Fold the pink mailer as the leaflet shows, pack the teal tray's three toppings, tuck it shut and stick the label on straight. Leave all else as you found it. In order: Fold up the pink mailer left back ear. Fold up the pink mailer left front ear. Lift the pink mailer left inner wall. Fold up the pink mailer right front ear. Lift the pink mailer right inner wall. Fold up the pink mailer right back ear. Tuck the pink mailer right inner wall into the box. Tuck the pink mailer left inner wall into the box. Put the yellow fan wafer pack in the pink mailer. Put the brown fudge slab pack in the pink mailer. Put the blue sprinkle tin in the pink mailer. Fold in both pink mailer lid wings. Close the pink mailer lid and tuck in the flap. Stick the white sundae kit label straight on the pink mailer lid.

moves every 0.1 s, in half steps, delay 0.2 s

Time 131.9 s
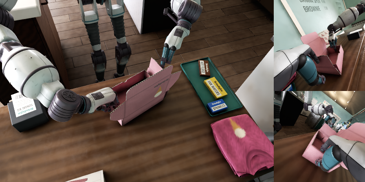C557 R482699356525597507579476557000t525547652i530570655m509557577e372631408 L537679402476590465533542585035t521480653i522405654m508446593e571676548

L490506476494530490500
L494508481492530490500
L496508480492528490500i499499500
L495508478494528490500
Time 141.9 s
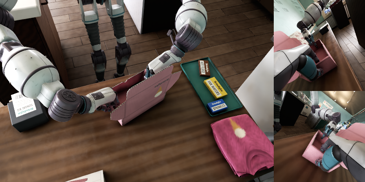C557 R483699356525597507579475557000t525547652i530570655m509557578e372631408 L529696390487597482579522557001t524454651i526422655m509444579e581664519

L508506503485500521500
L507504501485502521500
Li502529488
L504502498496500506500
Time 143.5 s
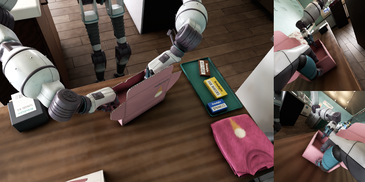C557 R483699356525597507579476557000t525547652i530570655m509557578e372631408 L529697390497599489581509558000t523454651i524425653m509444579e583661514

L504518498507500491500
L507516501495500509500t501479492i504521493
L510514504489500520500
L510514504488502522500
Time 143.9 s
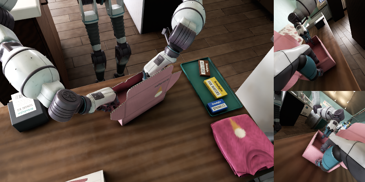C557 R483699356525597507579475557000t525547652i530570655m509557578e372631408 L528697389503600493581502559000t523455652i524427653m509444579e583660511

L510512502485502521500t501480492i503523491
L508510503485500521500
L507508501485500521500
L507508501483500522500e483526537
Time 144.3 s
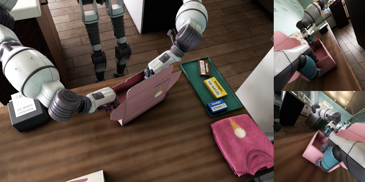C557 R483699356525597507579475557000t525547652i530570655m509557578e372631408 L529697390487598482579521557000t523453651i524425654m509444579e582663519

L507506501484500524500e479526537
L506504500486500523500t502483493
L506502498491500515500
hold
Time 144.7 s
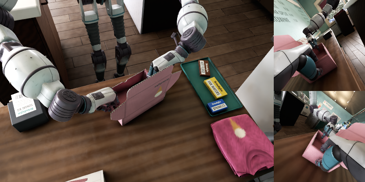C557 R483699356525597507579476557000t525547652i530570655m509557577e372631408 L529697390472592472575539554000t522452650i524425654m509444579e579668526

Lt502483494i505524490
L501502497498500501500
hold
L499504498500500500500t499486495i500521492
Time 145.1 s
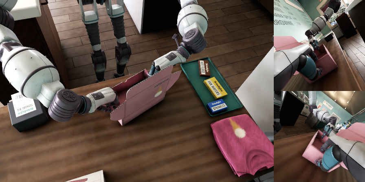C557 R483699356525597507579475557000t525547652i530570655m509557577e372631408 L530696390470591470574542553000t525451650i529427654m509444579e578668527

L499508498506502493500t498490497i498518494
L498512496511502485500t498493498i498515495
L498516496516500480500t498494498i499513495
L500520496516500480500t499496499i500511496
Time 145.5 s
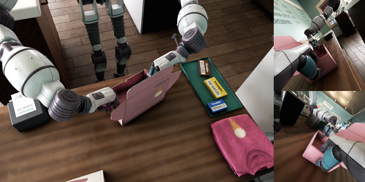C557 R483699356525597507579476557000t525547652i530570655m509557578e372631408 L529697390476593473576535554000t524452651i526427654m509444579e580667525

L503522497510500487500t500497499i501510496
L503524497t500499500i501510497
L504524498i501509497
L504526498t500499500
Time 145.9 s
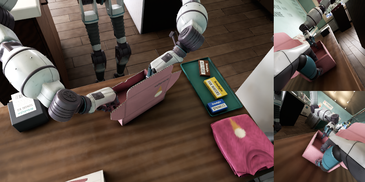C557 R483699356525597507579476557000t525547652i530570655m509557578e372631408 L529698390484597479579525556000t523452651i524427654m509444578e581665522

L504528498
L504532498t500497499i501507498
L504536498
L504538498
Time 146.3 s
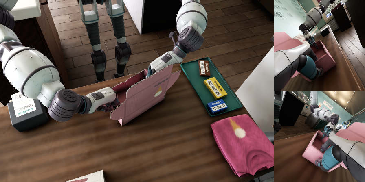C557 R483699356525597507579476557000t525547652i530570655m509557578e373631408 L529698390484596478579525556000t523453651i524427653m509443578e581665522

hold
hold
R498526501t500511496i498487495m500500501 L504534498t500498499i501503499m500501501
R498520501t500501500i500499500 L504530498t500500501i500501500m500500501
R498516501t500499500i501500500 L504524498t500501500i500499500
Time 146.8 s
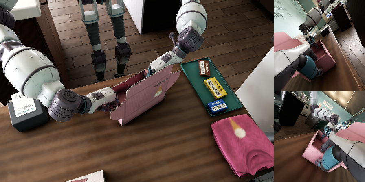C557 R483699357525597507579476556000t525547652i529570655m509557578e373631408 L529699390484596478579526556000t523453651i524427654m509443578e581665522

R498512501i501500500 L504520498
R498508501t500499500i500500499 L504516498t500501500i500499500m500501501
R498500501t500499500i500501500 L504506498504500500500t500502500i500499500
R497476499t500495500i500505500m500499502e491482495 L504484498t500507500i499495500m500501502
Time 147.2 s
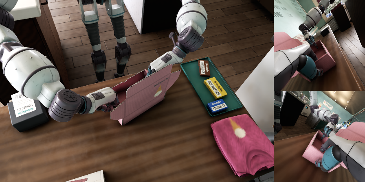C557 R482699357524597508579476557000t524545652i530572655m509557578e372631408 L529698390485596479579525556000t523454651i524425654m509442577e581665522

R499448498499500503500t499490501i498511500m500496506e485470491 L502456499504500498500t499510501i498491500m500502505
R497432497493500509500t498490501i495511499m500498509e482458488 L502432504509500490500t499509502i498492501m500502509
R490436502488500518500t498493501i496507500m500499509e483452485 L503430507516500482500t499507502i499496501m500502510
R488436498485500526500i496502500m500501507 L505430507520500476500t500504501m500500505
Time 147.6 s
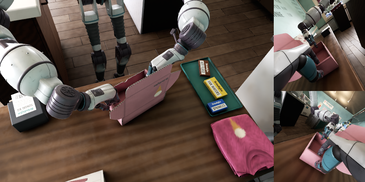C557 R482689356521598505579480557012t523536653i528582655m509554584e369625406 L530689390488598482580520557012t522463652i523416654m509445583e585662519

R490442496483500527500i497499500m500500505 L504438505520500474500i500501500m500500503
R493470499490500517500t499499500i498499500 L502466504515500483500t500501500m500500503
R498494501497500508500 Lm500501504
Lm500500502
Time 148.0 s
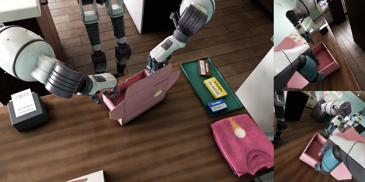C557 R479676355505600494581499558016t522533653i523584655m509554592e367615403 L532676391504600493581501558016t521467653i523416655m509445590e589652508

L500504500m500500501
hold
hold
R499508503 L499508503
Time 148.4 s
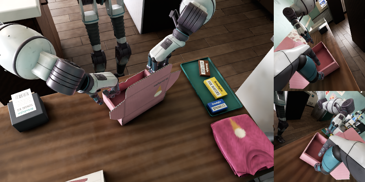C557 R479676355504600494581500558016t522532653i523584655m509554592e367615402 L532676391504600494581500558016t521467653i523416655m509446592e589652508

R500510504 L498508505
hold
R499506503
hold
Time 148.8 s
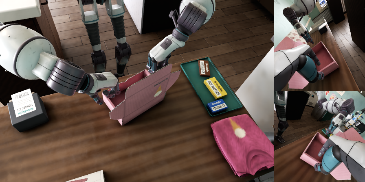C557 R479677355504600494581500558016t522532653i523584655m509554592e367616403 L532676392504600494581500558016t521467653i523416655m509446592e589652508

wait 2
Rt499495501i500507501m499501505
Rt499481503i500517502m498504524
Rt500470502i500535500m497529550
Rt500463498i505535498m498566553
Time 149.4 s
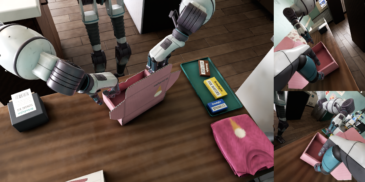C557 R479677355504600494581500558028t521525655i523592656m508554602e367616403 L532677392504600494581500558016t521467653i523416655m509446592e589652508

Rt501472496i506524497m499561533
Ri506511497m500539508
Rm500519500
hold
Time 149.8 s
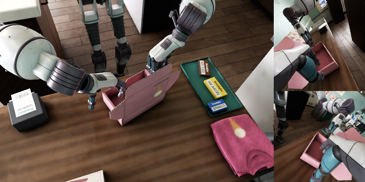C557 R479677355504600494581500558116t522488652i529628654m506620655e367616403 L532677392504600494581500558016t521467653i523416655m509446592e589653508

hold
hold
Lt500502500i500498500m500500501
Lt500511502i500487502m499501512
Lt500526502i502473502m498487538
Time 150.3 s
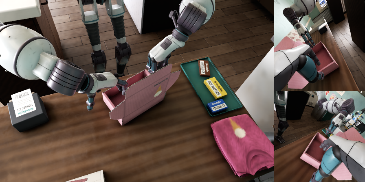C557 R479677355504600494581500558119t522486652i530630653m506630655e367616403 L532677392504600494581500558017t521468653i523415655m509446593e589653508

Lt500538499i503464499m496452556
Lt501530498i505470497m498428544
Lt500521496i506483497m499440519
Lm501471502
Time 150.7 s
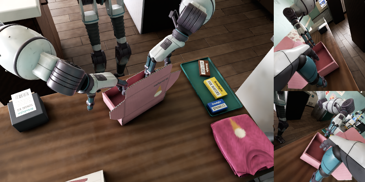C557 R479677355504600494581500558119t522486652i530630653m506630655e367616403 L532677392504600494581500558096t521505654i526376655m505401652e589653508

Lt500504499m500490500
Lm500497500
hold
hold
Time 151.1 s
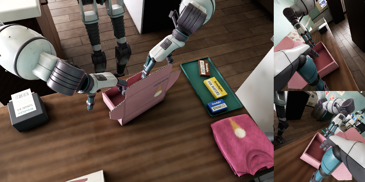C557 R479677355504600494581500558119t522486652i530630653m506630655e367616403 L532677392504600494581500558119t522514652i530371654m506370655e589653508

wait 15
R472482486506496493500t500507502i500493502m500498500 L510490528503484501500t500498501i500502501m500502500
R444462469511490489500t500510502i500489502m500495500 L523480555504468505500t500495501i500505501m500505500
R430454462512488488500t500512501i500487501m500491500 L536474570505464507500t500492501i500508501m500509500
R433456463512488488500t499511500i500489500m500490500e490482498 L545478566505468507500t500490501i500509500m500510500
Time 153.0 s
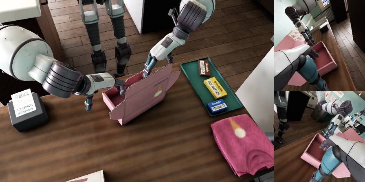C557 R474674352508600498579495561113t522492653i530623655m506628655e365615403 L534675398503600496574500567119t522512652i530374655m506372655e592653515

R434458462512488488500t499509500i500490500m500490500e493480494 L571488535504488505500t500489501i500510500m500510500
R436458460513488490500t500509500i500490500m500490500 L595498499503508503500i500510500m500510500
R435462458513488490500t500510500i500490500m500489500 L608506473504522500500i500510500m500511500
R438462461513488490500t500510500i500490500m500489500 L605512461502530499500t499498498i500503500m500505500
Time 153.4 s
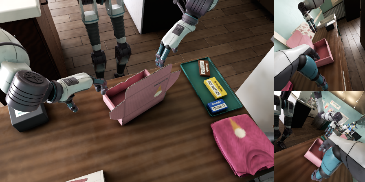C557 R460664345517598508572482567086t521505654i530608655m506615655e363611403 L548671406500600499567501574091t522498655i530387655m506385655e599650526

R460476476508492494500t500509500i500495500m500489500 L602514460500532500500t499495499i500503500m500505500
Rt500508500i500495500m500490500 L603522466502528499500t500491500i500504500m500504500
Rt500502500i500496500m500495500 L603530472502522499500t500499500i500503500m500502500
Rt500501500m500496500 L603538477499520498500t500501500i500499500m500501500
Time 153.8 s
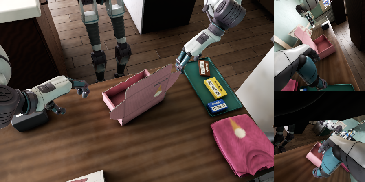C557 R451659340522596515567474569062t521517654i530599655m506600655e364610402 L571675398499600500581500558079t521493653i530393655m506393655e602643519

Rm500499500 L601542477499518498500t500498500i500501500m500501500
R499500498t500507499i500495499m500496499 L599544478499516498500t500498500
Rt500502500i500500499m500499500 L597544479501516497500t500494500i500504500m500502500
Ri500501500 L592542481501516497500t500499500i500501500m500501500
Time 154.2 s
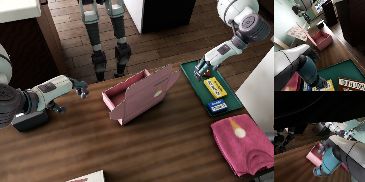C557 R452659340521597515567475569056t521519653i530595655m506597655e364610402 L593684393499600500589501546076t521491653i530395655m506395655e602639510

Rt500498500 L557524487t500499500i500501500
L520508496i500499500
L500500500
hold
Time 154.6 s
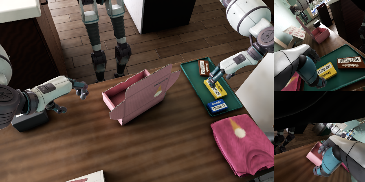C557 R452659340521597515567475569056t521520653i530596655m506596655e365610401 L605689391499600500592501540073t521489653i530397655m506396655e600636502

L498500501499500498500
hold
R501500497
R501496497
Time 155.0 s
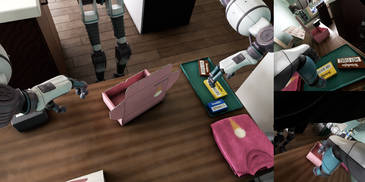C557 R451659340521597515567475569056t521520653i530596655m506596655e365610402 L605689391500600500592500540073t521489653i530396655m506396655e600636503

hold
R500498500
L500500500
hold
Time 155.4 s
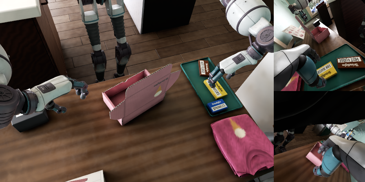C557 R452658340521597515567475569056t521520653i530596655m506596655e365610401 L605689391500600500592500540073t521489653i530396655m506396655e601636503

L500504500
L497530499
L494558496
L495560498
L499542498
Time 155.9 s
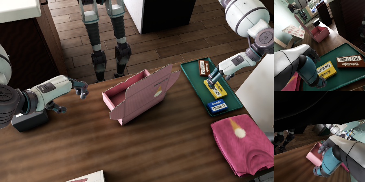C557 R452658340521597515567475569056t521520653i530596655m506596655e365610401 L604696391500600500592500539073t521489653i530396655m506396655e599638502

L500530500
L498528501
R500500500 L500520500
Lm500499500
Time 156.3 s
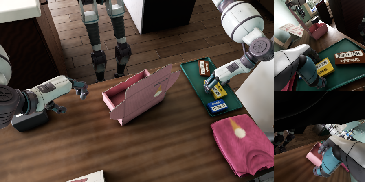C557 R452658340521597515567475569056t521520653i530596655m506596655e365610401 L604703390500600500592500540073t521489653i530396655m506396655e597640501

Lt500499500
Li500499500
Li500501500m500501500
Lt500495500i500504500m500505500
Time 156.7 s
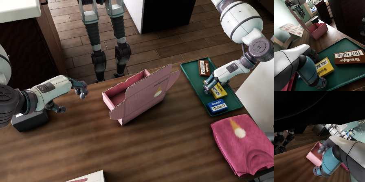C557 R451658340521597515567475569056t521520653i530596655m506596655e365610401 L604703390500600500592500540073t522490653i530396655m506396654e596640501

Lt500492500i500508500m500509500
L503510501t500488500i500511500m500511500
Lt500488500i500512500m500505500
Lt500489500i500505500m500504500
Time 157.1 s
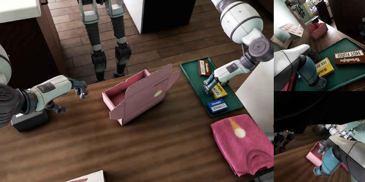C557 R451658340521597515567475569056t521520653i530596655m506596655e365610401 L604703390500600500592500540064t521486653i530400655m506404654e597640501

Lt500501500i500505500m500501500
L500512500t500499500i500502500
Lt500494499i500505499m500502499
Lt501488499i500507499m500504499
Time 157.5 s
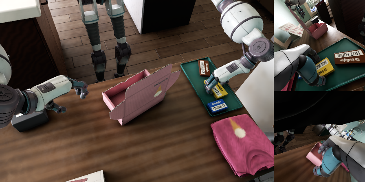C557 R451658340521597515567475569056t521520653i530596655m506596655e365610401 L604703390500600500592500540059t521484654i530405655m506406655e597640501

Lt501487499
Lt501487498i500508499m500505499
L503510501t501487499
Lm500506499
L503508501
hold
L501502502
L501468502
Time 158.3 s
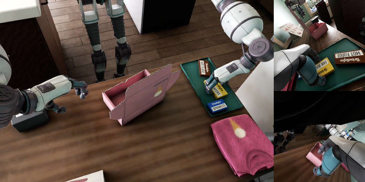C557 R451658340521597515567475569056t521520653i530596655m506596655e365610401 L604703390500600500592500540055t522482653i530406654m506407654e597640501

L500424500
L496394500
L484398504500498500500
L462420512503494501500e521488524
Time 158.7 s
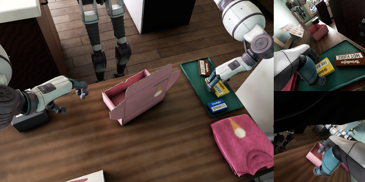C557 R452658339521597515567475569056t521520653i530596655m506596655e365609401 L604692390500600499592500540055t522482653i530407654m506407654e600637503

L436436514501488502500
L415462520501486502500
L403482523501484502500
L399492523501482502500
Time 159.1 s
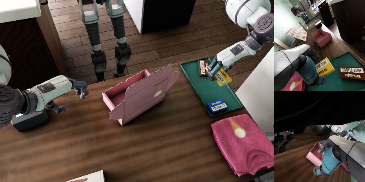C557 R452658339521597515567475569056t521520653i530596655m506596655e365610401 L594675392501600500589499545055t522482653i530407654m506407654e603637510

L398494521499484503500
L399498523499486503500
L399500523501488502500
L399500523501490502500t500487498m500505499
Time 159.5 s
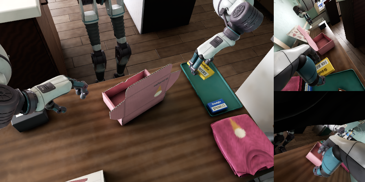C557 R452658339521597515567475569056t521520653i530596655m506596655e365610401 L573673397501600500583499556055t522482653i530407654m506407654e602643517

L399498523501492502500
L396500521499494503500
L398500516499494503500
L400504500
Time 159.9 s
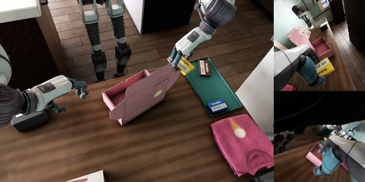C557 R452658339521597515567475569056t521520653i530596655m506596655e365610401 L551673402501600500579499562055t522482653i530407654m506407654e598649520

L403506480
L410508455
L422512437500504500500
L431512427500506500500
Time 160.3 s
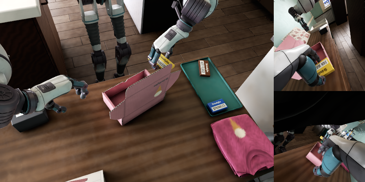C557 R452658340521597515567475569056t521520653i530596655m506596655e365610401 L530673400500600500577500563055t521482653i530407654m506407654e590654511

L435512421500508500500
L435514421498508501500
L437512427498506501500
L460508452
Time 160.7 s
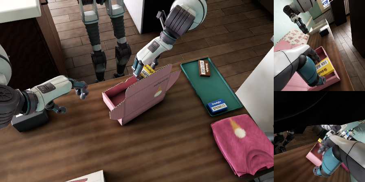C557 R452658339521597515567475569056t521520653i530596655m506596655e365610401 L515676384500600501580499560055t521482653i530407654m506407654e578654493

L485502480
hold
hold
hold
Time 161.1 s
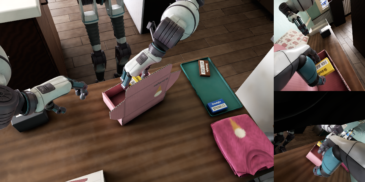C557 R451658339521597515567475569056t521520653i530596655m506596655e365610401 L507678376500600501581500558055t521482653i530407654m506407654e573653487

L500502500
L499500498
L502498499
L502496499
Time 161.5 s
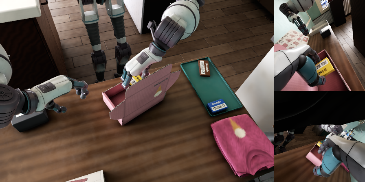C557 R452658339521597515567475569056t521520653i530596655m506596655e365610401 L507678376500600500581500558055t521482653i530407654m506407654e574653487

hold
Lt499488499
hold
L498516496
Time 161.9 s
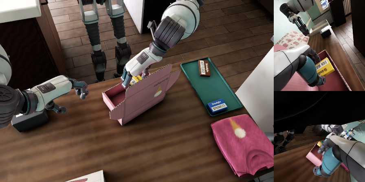C557 R452658339521597515567475569056t521520653i530596655m506596655e365610401 L508677376500600500581500558055t521482653i530407654m506407654e574653487

L498556484
L495590478
L495602483
L497590493
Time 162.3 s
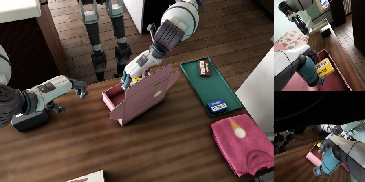C557 R452658340521597515567475569056t521520653i530596655m506596655e365610401 L507685374500600500581500558055t520482653i530407654m506407654e571656487

L500566500
L501536502
L501514502
Lt501487499
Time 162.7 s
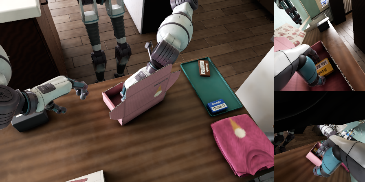C557 R452658339521597515567475569056t521520653i530596655m506596655e365610401 L507702372500600500581500558055t520482653i530407654m506407654e567660489

L499500498
hold
L500500500t501492499i500504499m500503499
Lt500499500i500501500m500501500
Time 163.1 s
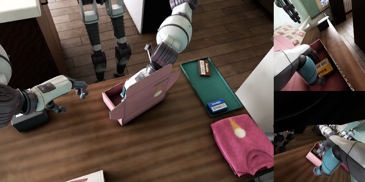C557 R452658339521597515567475569056t521520653i530596655m506596655e365610401 L507703372500600500581500558055t521482653i530407654m506407654e567660489

L500498500t500501500i500499500m500499500
L500496500
Lt500501500i500499500m500499500
L500498500i500499500m500499500
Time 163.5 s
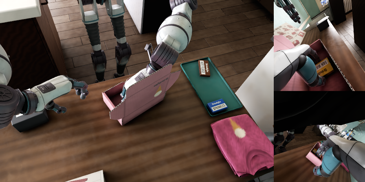C557 R452658339521597515567475569056t521520653i530596655m506596655e365610401 L507702372500600500581500558058t521484653i530406654m506406655e567660489

L500482500t500504500i500496500m500496500
L500442500
L501406502t500502500i500496500m500495500
L502394504t500498500i500497500
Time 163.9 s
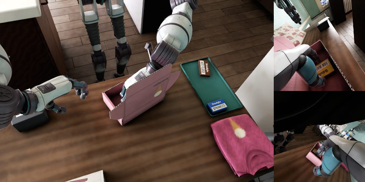C557 R452658339521597515567475569056t521520653i530596655m506596655e365610401 L507697372500600500581500558065t521487653i530402654m506402655e568658489

L511402515t501497500
L529422538502496499500
L547446561500494500500
L558476578501494502500
